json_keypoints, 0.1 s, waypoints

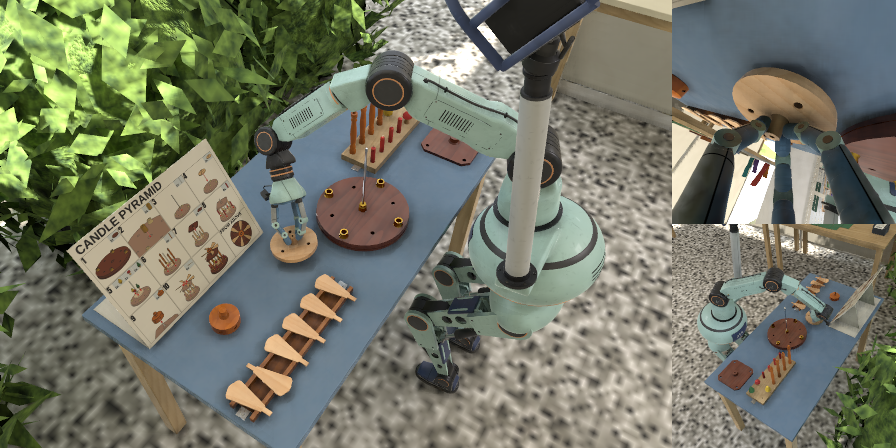R 409 332 55, -53 40 -74, -60 -80 0, 10, tips 0 -26 152, 8 2 146, -5 1 145. Base. Camera -169 1066 1186, 34 -55 -76, -84 -54 1
{"arm": {"points": [472.8, 283.9, 143.7, 417.8, 344.4, 54.5, 399.8, 320.6, 54.5], "thumb": [0.0, -25.6, 152.0], "index": [7.9, 1.8, 145.8], "middle": [-4.8, 1.3, 144.7]}, "base": [0.0, 0.0, 0.000]}

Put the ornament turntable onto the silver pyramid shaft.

{"arm": {"points": [464.2, 266.6, 215.3, 406.3, 323.1, 126.2, 394.2, 307.2, 126.2], "thumb": [0.0, -17.3, 148.7], "index": [1.4, -5.6, 141.0], "middle": [0.1, -3.4, 141.1]}, "base": [0.5, 0.3, 0.000]}
